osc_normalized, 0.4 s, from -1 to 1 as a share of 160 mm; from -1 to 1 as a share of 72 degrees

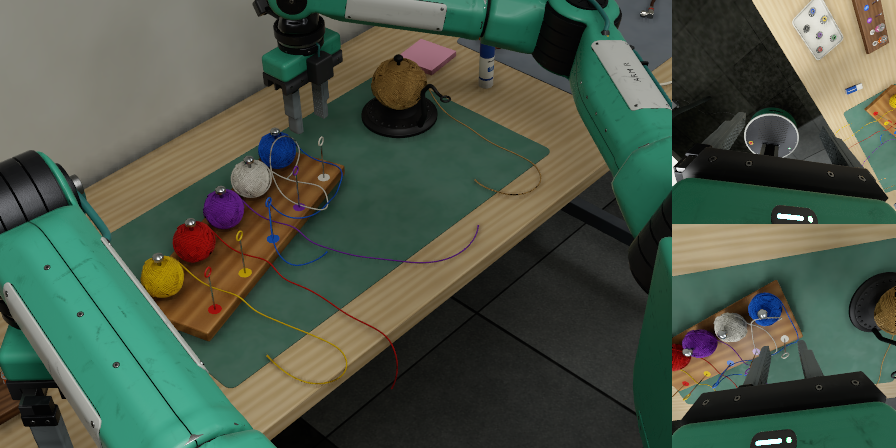R 496 -688 921, -1 1 -100, -68 -73 1, 40. L 650 -17 1110, 0 0 -100, 0 -100 0, 110. Camera 395 514 1763, 4 -75 -66, -100 -1 -5

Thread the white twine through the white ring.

[0.008, -0.006, 0.001, -0.004, -0.001, -0.008, 0.27, -0.002, 0.002, 0.000, 0.000, 0.000, 0.000, -1.00]
